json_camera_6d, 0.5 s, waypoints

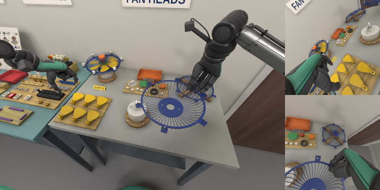R 182 -31 457, -39 78 49, 64 -16 75, 0, tips 15 43 124, 21 52 126, 5 52 124, -12 47 121, -28 50 109. L -330 -43 525, 1 71 71, -60 57 -56, 40, tips 15 -9 124, 15 -85 125, 6 -43 74, -10 -40 66, -22 -39 60. Base. Head 13 42. Camera 513, -1 -70 -72
{"right": {"position": [0.182, -0.031, 0.457], "rotation": [-0.665, -0.607, 0.436, 0.638, -0.157, 0.754], "gripper": 0.000, "thumb": [0.015, 0.043, 0.124], "index": [0.021, 0.052, 0.126], "middle": [0.005, 0.052, 0.124], "ring": [-0.012, 0.047, 0.121], "little": [-0.028, 0.050, 0.109]}, "left": {"position": [-0.330, -0.043, 0.525], "rotation": [0.797, 0.420, -0.434, -0.604, 0.571, -0.556], "gripper": 0.040, "thumb": [0.015, -0.009, 0.124], "index": [0.015, -0.085, 0.125], "middle": [0.006, -0.043, 0.074], "ring": [-0.010, -0.040, 0.066], "little": [-0.022, -0.039, 0.060]}, "base": [0.000, 0.000, 0.000], "head": [0.226, 0.734]}

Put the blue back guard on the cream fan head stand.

{"right": {"position": [0.082, -0.062, 0.502], "rotation": [-0.727, -0.566, 0.389, 0.577, -0.196, 0.792], "gripper": 0.000, "thumb": [0.021, 0.087, 0.094], "index": [0.018, 0.022, 0.108], "middle": [0.005, 0.042, 0.119], "ring": [-0.012, 0.044, 0.119], "little": [-0.028, 0.050, 0.109]}, "left": {"position": [-0.330, -0.043, 0.525], "rotation": [0.797, 0.420, -0.434, -0.604, 0.571, -0.556], "gripper": 0.040, "thumb": [0.015, -0.009, 0.124], "index": [0.015, -0.085, 0.125], "middle": [0.006, -0.043, 0.075], "ring": [-0.010, -0.040, 0.066], "little": [-0.021, -0.039, 0.059]}, "base": [0.000, 0.000, 0.000], "head": [0.226, 0.734]}
